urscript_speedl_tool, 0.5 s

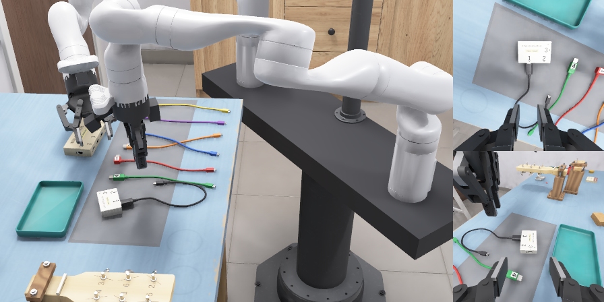R -320 757 1133, 28 53 -80, -95 1 -32, 56. L -203 743 1029, 3 100 0, -30 1 95, 24. Camera 874, -2 58 81, 100 3 0

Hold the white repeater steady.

halt
